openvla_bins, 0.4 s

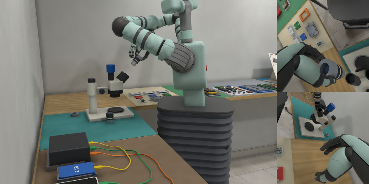R -25 -254 1804, 1 97 23, -50 20 -84, 49, tips 1 11 102, 18 73 106, 3 73 105. L 7 -207 1502, -66 75 -6, -48 -49 -73, 37, tips 13 -12 105, 17 -62 105, 4 -62 105. Base. Camera 464, -1 -97 -23

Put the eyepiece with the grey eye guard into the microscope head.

127 128 127 128 128 128 153 128 128 128 128 128 128 128 128 128 103 156 126 127 130 128 71 128 128 128 128 128 128 128 128 128 128 128 128
